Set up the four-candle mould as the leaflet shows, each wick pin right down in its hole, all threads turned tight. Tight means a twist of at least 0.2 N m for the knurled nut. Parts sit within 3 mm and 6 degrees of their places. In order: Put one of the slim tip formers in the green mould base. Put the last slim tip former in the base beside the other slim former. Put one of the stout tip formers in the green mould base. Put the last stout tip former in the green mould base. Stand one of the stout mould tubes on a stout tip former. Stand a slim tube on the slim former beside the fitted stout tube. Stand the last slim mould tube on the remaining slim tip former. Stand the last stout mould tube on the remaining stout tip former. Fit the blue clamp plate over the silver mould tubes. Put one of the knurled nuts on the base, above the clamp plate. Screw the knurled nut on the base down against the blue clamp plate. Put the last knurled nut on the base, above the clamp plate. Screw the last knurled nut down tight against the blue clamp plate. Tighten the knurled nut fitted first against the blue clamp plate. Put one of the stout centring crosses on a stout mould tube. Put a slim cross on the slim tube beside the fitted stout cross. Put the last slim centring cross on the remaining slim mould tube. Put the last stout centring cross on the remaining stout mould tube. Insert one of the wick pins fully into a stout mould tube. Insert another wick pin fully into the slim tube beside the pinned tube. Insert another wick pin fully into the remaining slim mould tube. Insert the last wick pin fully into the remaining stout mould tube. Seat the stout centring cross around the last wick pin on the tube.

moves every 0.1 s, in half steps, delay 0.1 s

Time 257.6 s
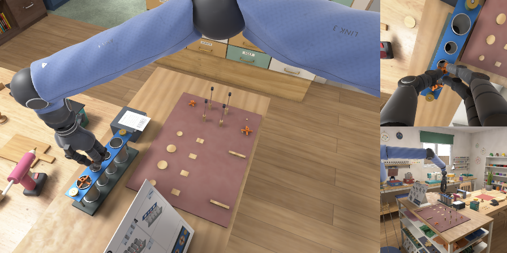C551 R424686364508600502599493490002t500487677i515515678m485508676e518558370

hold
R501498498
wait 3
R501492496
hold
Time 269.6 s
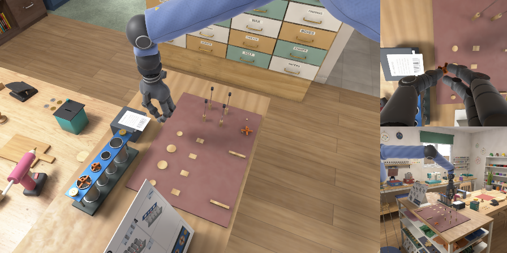C551 R473685410507600501592494461002t500488676i515516679m485508677e566553410

R430480384500474500500
R431480383498474499500
R428482386498476499500
R420488394499478502500e413500439
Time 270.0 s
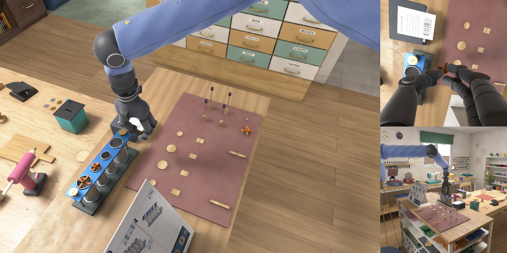C551 R458681386507600502597493478001t500488677i515516678m485508677e550551400

R414494412499480502500
R413502442500484500500
R419512471500488500500
R432514497
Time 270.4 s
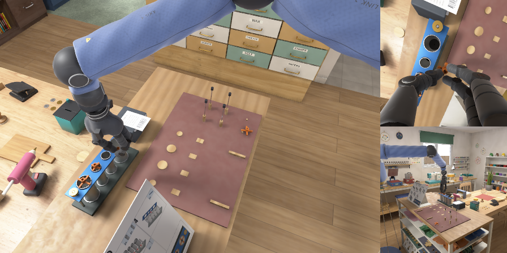C551 R440683373507600502599493491001t500488677i515516678m485508677e532553386

R446512512500498503500
R465510513
R478508509
R489502504
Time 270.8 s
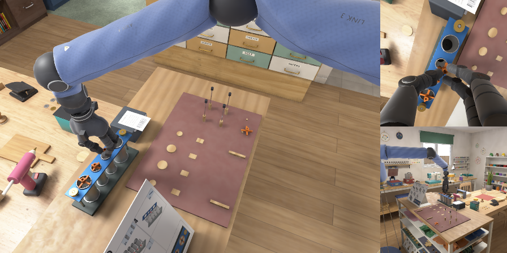C551 R431686376507600502599493492001t500488677i515516678m485508677e526556379

R494498501
hold
hold
hold
R501498496503500500500
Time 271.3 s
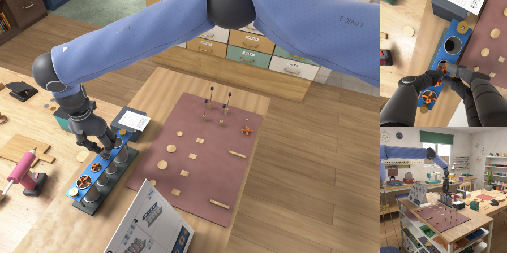C551 R430686376506600502599494492001t500488677i515516678m485508677e525557379

hold
hold
hold
hold
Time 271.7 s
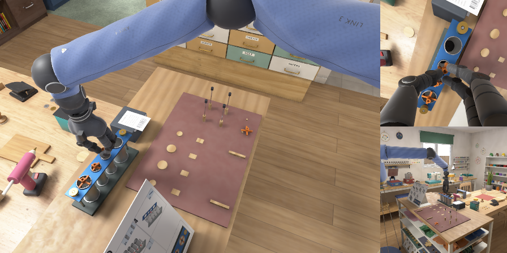C551 R430686376506600503599494491001t500488677i515516678m485508677e525556378

hold
R500506500498504499500
R500516500498510499500
R500520497
R500516497
R501514498
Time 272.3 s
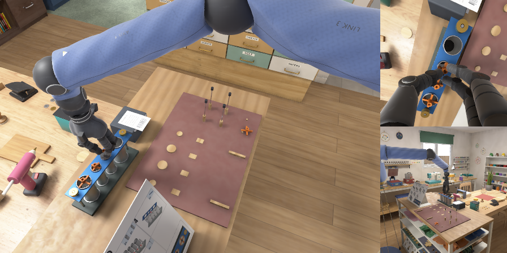C551 R430689377507600502599493487001t500488677i515516678m485508677e524560377

R502510497
hold
hold
hold
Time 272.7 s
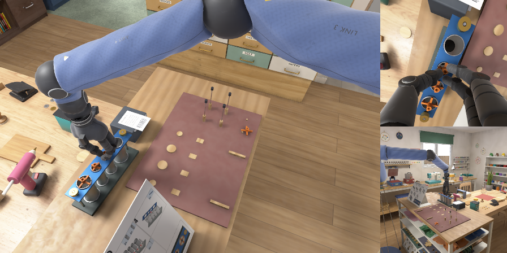C551 R430692377507600502599493487001t500488677i515516678m485508677e524561377

R500498497
Rt500503499i500495498
Rt500501500i500498500
Rt500499500i500501500m500501500
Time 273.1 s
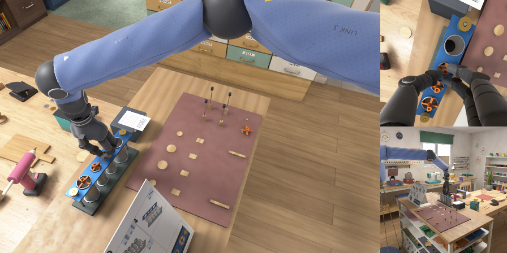C551 R430692377507600502599493487002t500487677i515516678m485508677e524561377

Rt500498500i500502500m500503500
Rt500497499i500503499m500504500
Rt500496499i500504499m500505500
Rt500491500i500507500m500511501
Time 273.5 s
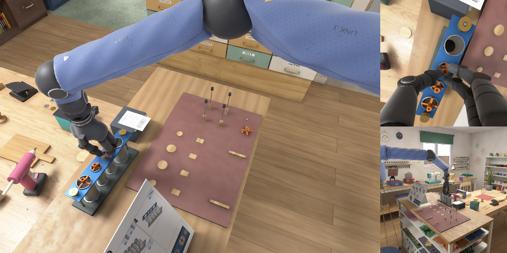C551 R430692377507600502599493487009t500484676i515519678m485511677e524561377

Ri500504500m500510501
Ri500501500
hold
Rm500502500
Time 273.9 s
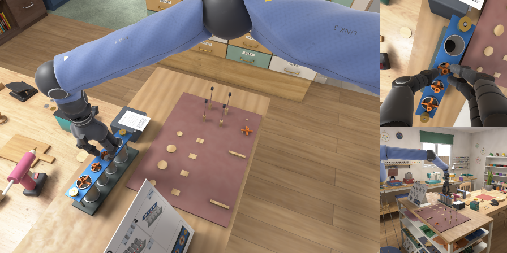C551 R430692377507600502599493487023t500476677i515523678m485521678e524561377

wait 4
R502498497
hold
hold
hold
R502498497500504500500t500499500i500501500m500501500
R505498496500508500500
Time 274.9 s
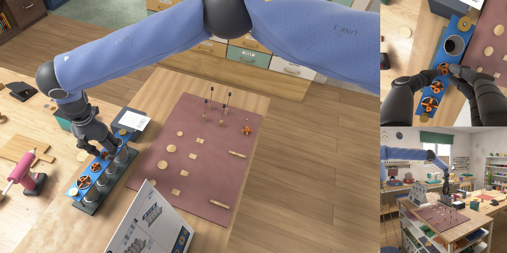C551 R430692377507600502599493485024t500476677i515523678m485523678e524561377

R506498495t500499500m500501500
R504498495
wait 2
Rt500505500i500495500m500495500
hold
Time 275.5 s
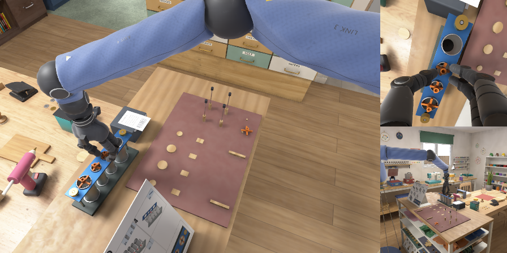C551 R431692376507600502598493484025t500475677i515523678m485523678e525562378

Rt500505500i500495500m500495500
Rt500505500i500495500m500495500
Rt500505500i500495500m500495500
Rt500505500i500495500m500495500
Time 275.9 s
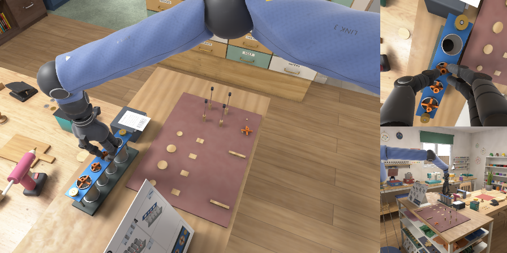C551 R431692376507600502598493484012t500482677i515517678m485517678e525562378

Rt500505500i500495500m500495500
R502498497t500500499i500499500m500495500
Rt500500499i500500499m500495500
Rt500503499i500498499m500499500
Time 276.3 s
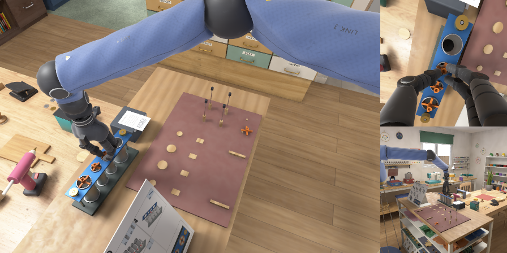C551 R431692376507600502598493484006t500483677i515514678m485510678e525562378

Rt500507498i500496499m500499499
Rt500508498i500494499m500498499
Rm500498499
Ri500494498
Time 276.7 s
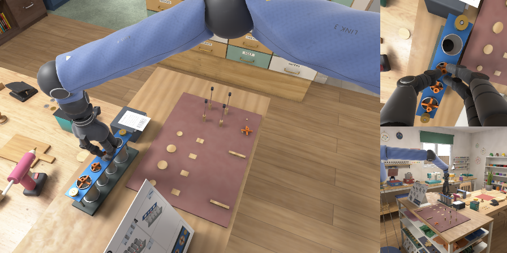C551 R431692376507600502598493484003t500486677i515514679m485508677e525562378

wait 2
Rt500503499i500497499
Rt500501500i500500501
Rt500498500i500502500m500502500
Rt500497500i500503500m500503500
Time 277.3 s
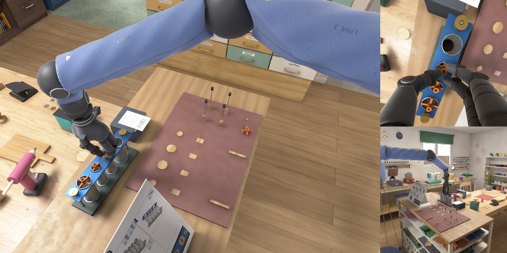C551 R431692376507600502598493484004t500485677i515515679m485508677e525561378

Rt500496499i500504499m500505500
Rt500492500i500507500m500511501
Rt500491500i500506500m500511501
Rt500496500i500503500
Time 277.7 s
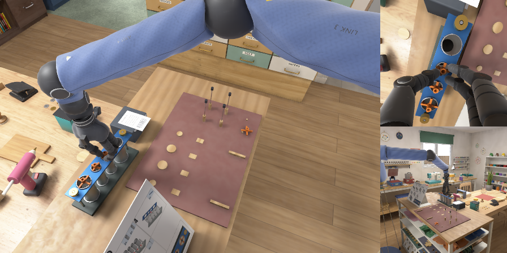C551 R431692376507600502598493484022t500476677i515522679m485519678e525562378

Rm500504500
hold
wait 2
R500478497t500499500i500502499m500502500
R502458497
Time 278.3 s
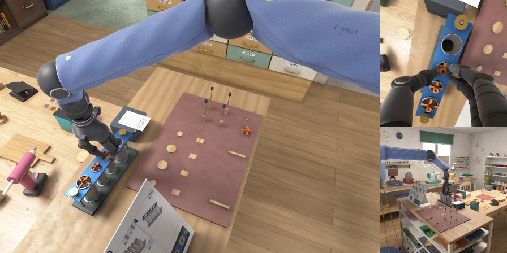C551 R431692376507600502598493484023t500476677i515522679m485522678e525561378

R513440502502504501500
R531436506500506500500
R554440518500512500500
R579458525498516499500
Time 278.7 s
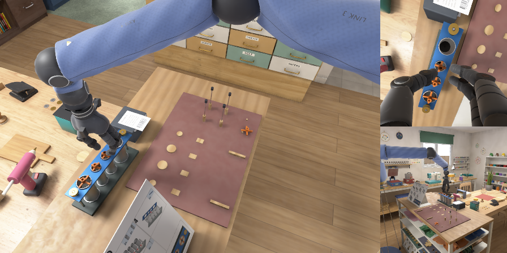C551 R437678379506600502598494479026t500475677i515524678m485523678e533552386

R602476537498520499500e579472567
R619492542498524499500e586464565
R625500544498528499500e595476567
R626502542497530498500
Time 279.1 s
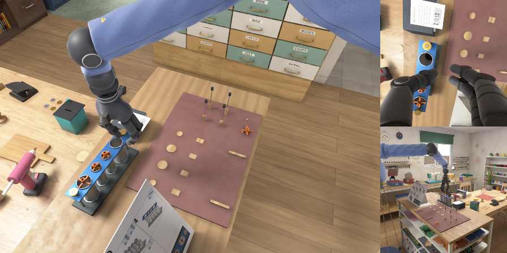C551 R457676387506600501594494466026t500475677i515524678m485523678e553545402

R625502544498530499500
R626508542498530499500
R623504543498530499500e610508550
R623504543500532497500e609506542
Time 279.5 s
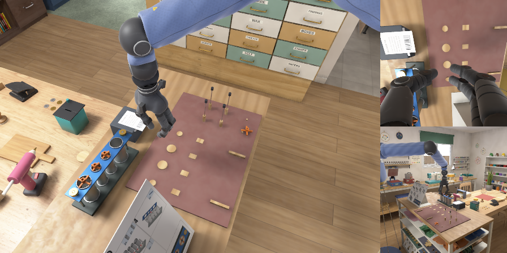C551 R483677396506600499584494446026t500475677i515524678m485523678e578546415

R623502543500532497500e614508538
R621504542498532499500e617512534
R620504543498532499500e620510528
R625506544498532499500e622512522
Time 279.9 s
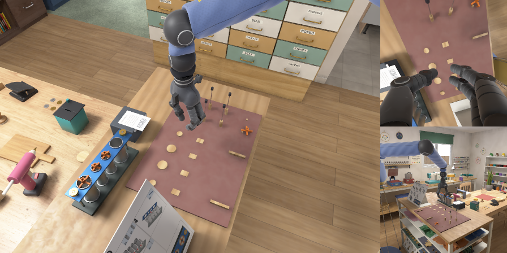C551 R509678407506600498569494427026t500475677i515524678m485523678e605547423

R623502543498530499500e621512516
R625502544500530497500e623510510
R620508540500528497500e618514504
R615512540500526500500e618524499
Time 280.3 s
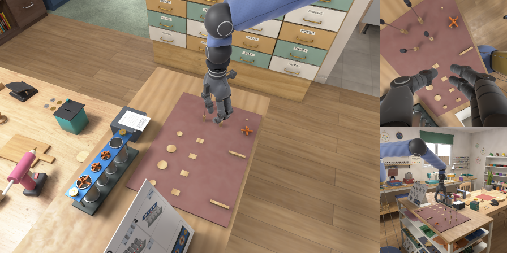C551 R535680416506600496551493414026t500475677i515524678m485523678e631549426

R614522541500526500500e615532494
R611536539500524497500
R590556530500520497500
R566568522500516500500
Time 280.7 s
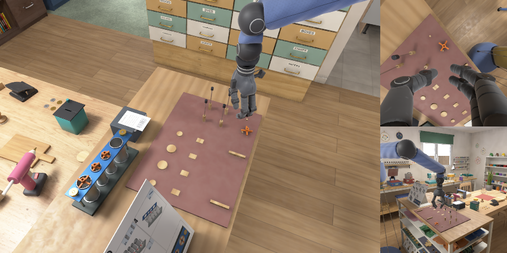C551 R561688426505600494533493406026t500475677i515524678m485523678e653555424

R539574512502510501500
R519574504e496530499
R507556498
R501534498
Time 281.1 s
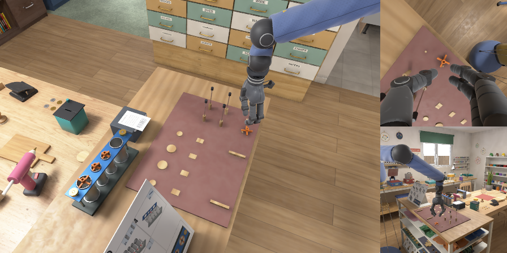C551 R567703428505600494528493404026t500475677i515524678m485523678e654561424

R502516497
R501504496
hold
hold
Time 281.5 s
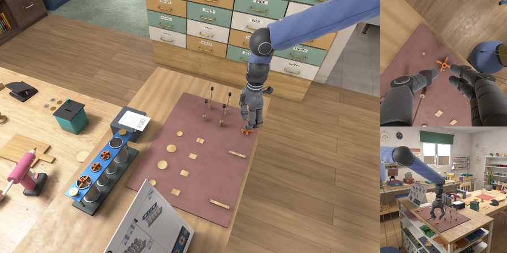C551 R567706428505600494528493404026t500475677i515524678m485523678e654562424

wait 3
R500496497
hold
hold
R501512496501502498500
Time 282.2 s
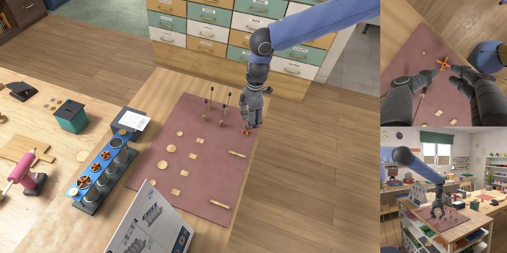C551 R567706428505600494528493404026t500475677i515524678m485523678e654562424

R503526492
R503538492
R502538494
R501530496
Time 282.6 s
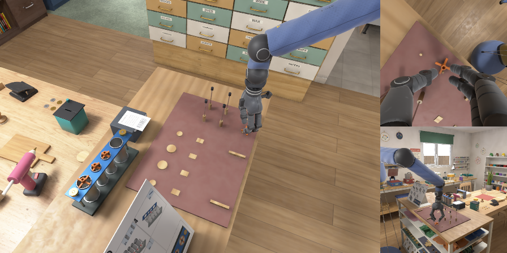C551 R567715428505600494527493404026t500475677i515524678m485523678e651566424

R502518497
R501508498
R500500497
hold
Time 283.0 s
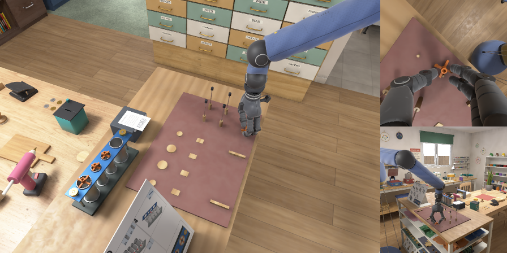C551 R567717428505600495528493404026t500475677i515524678m485523678e650567424

hold
Rt500504500i500497500m500496500
Rt500505500i500496500
Rt500505500i500496500m500496500
Rt500505500i500496500m500495500
Rt500505500i500496500
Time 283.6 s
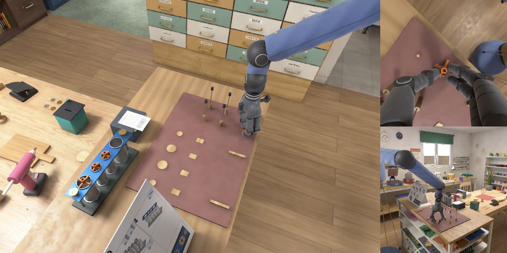C551 R567717428505600495527493404017t500480677i515520678m485519678e651567424

Rt500505500i500496500m500495500
Rt500505500i500496500m500495500
Rt500505500i500496500m500495500
Rt500500499i500501500m500495500
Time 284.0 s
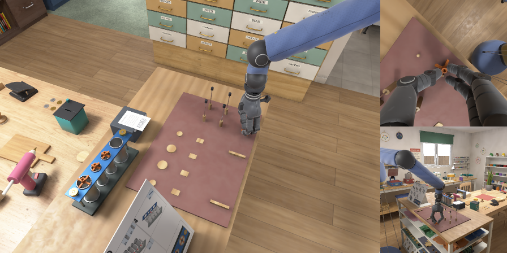C551 R567717428505600495527493404007t500486677i515516678m485513678e651567424

Rt500499500i500501500m500495500
Rm500495500
Rt500504499i500496499m500499499
Rt500507498i500495499m500499499
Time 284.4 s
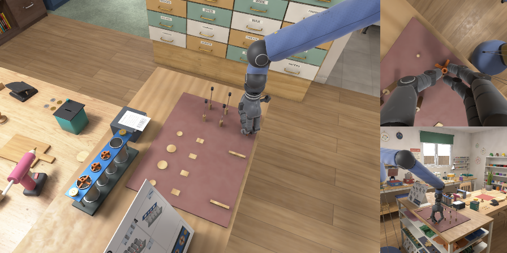C551 R567717428505600495527493404005t500485677i515517678m485508678e651567424

Rm500500499
Ri500495498
Ri500494498
hold
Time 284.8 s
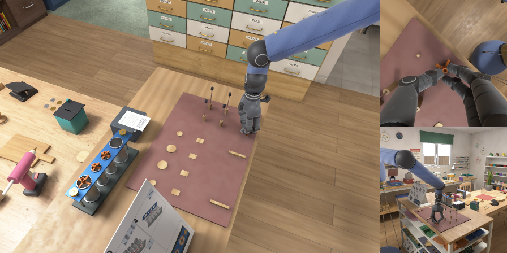C551 R567717428505600495527493404002t500488676i515517678m485507677e651567424

R500494497
R500478497
R498456496
R492430494500498500500e507468500
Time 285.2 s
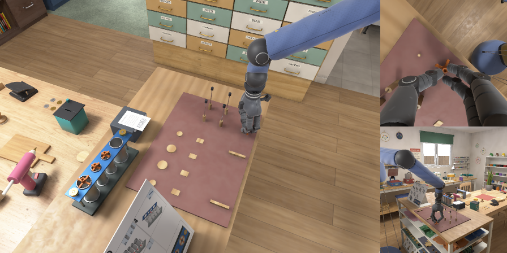C551 R567713428505600495527494404002t500488676i515517678m485507677e652566424

R480410487498496499500
R456402479498486499500
R432406471500476497500
R409422461500470497500e420466510
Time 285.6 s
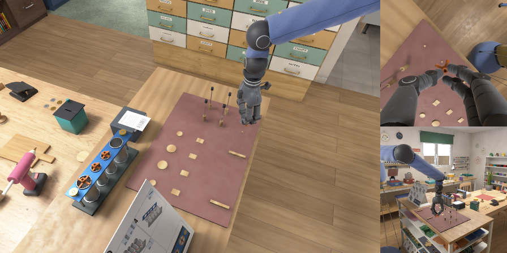C551 R556692423506600495539493408002t500488676i515517678m485508677e649557425

R391438455500468500500e400470510
R382452451500464500500e385478506
R379462448498462499500e376480502
R383480446498460499500e372492496
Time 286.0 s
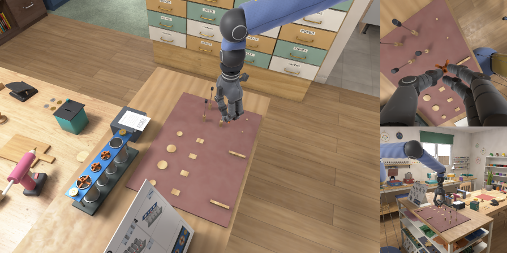C551 R535684415507600496559493420002t500488676i515517678m485508677e626551426

R379480448500460500500e373492489
R377480447502458501500e372490484
R378486446502458501500e374496478
R376482449500458503500e375492470
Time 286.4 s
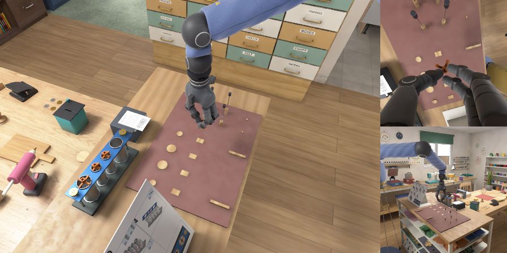C551 R509680404508600498580493441002t500488676i515517678m485508677e599549422

R379486448500458500500
R379482448500460500500
R381482448500462503500
R380486450500462503500e384494448
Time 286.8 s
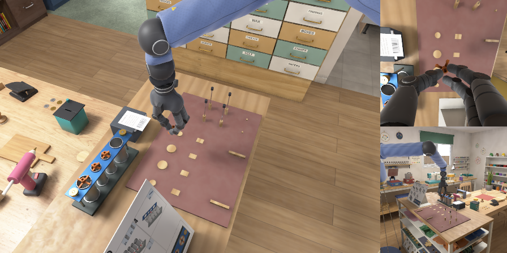C551 R483678394508600500594492468002t500488676i515517678m485508677e573547413

R379488454502464501500
R375496460502466501500
R376506472502470501500
R386520492500476503500
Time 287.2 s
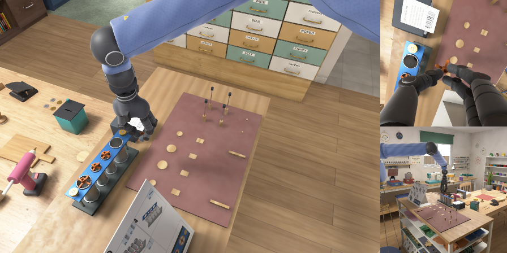C551 R453678385508600502600492495002t500488676i515517678m485508677e548547399

R402530506500482503500
R430532517
R452526517
R472520514503500502500
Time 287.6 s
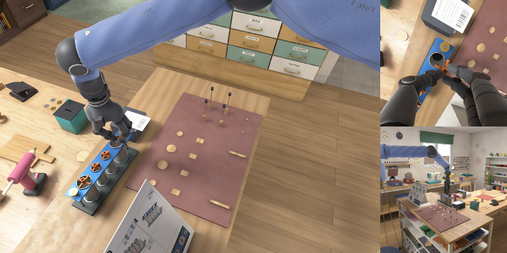C551 R440684388508600501600492501002t500488676i515517678m485508677e533553387

R483512510
R492506507
R497502500
R498500499
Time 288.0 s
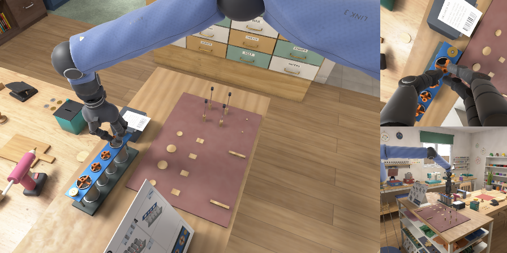C551 R437687390507600503600493501002t500488676i515517678m485508677e531556385

R500498497
hold
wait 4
R502498497
hold
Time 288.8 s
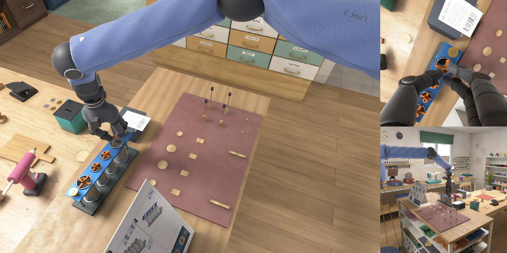C551 R437687390507600503600493501002t500488676i515517678m485508677e531556385

hold
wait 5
Rt500503499i500493498
R501502496500502500500
R500512497500508500500
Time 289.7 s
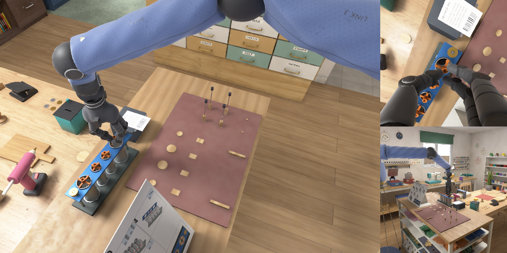C551 R437687390507600503600493500002t500488677i515516678m485508677e531556385

R500520497500510500500
R500518497500506500500
R500510497
R500504497
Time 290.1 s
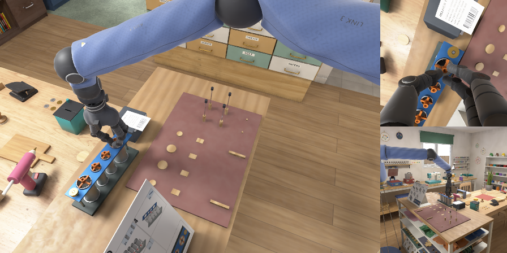C551 R437691390507600502600493495002t500487677i515516678m485508677e530559384

hold
hold
R502496497t500503499i500495498
Rt500501499i500498499
